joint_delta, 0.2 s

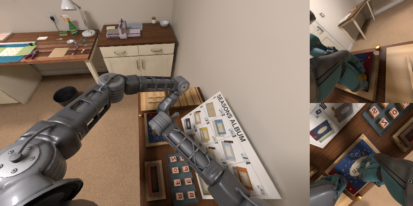R joints 68 -10 -91 80 59 -71 -152, 422 275 72, 37 75 -55, -24 -49 -84, 0, tips 33 78 94, 29 110 121, 5 40 64, -10 37 58. L joints 72 37 -90 63 99 -108 -152, 513 310 30, 0 0 -100, 100 0 0, 22, tips 16 -28 124, 24 -65 125, 6 -65 125, -10 -43 56. Torso joints 436. Base. Head 48 55. Camera 209 54 686, 39 43 -81, 74 -67 0

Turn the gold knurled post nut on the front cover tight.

R497503498502497505502500t500500500i501510496m500500500r500500500 L495505509498513507530501t500500500i500500500m500500500r500501501 B500500500
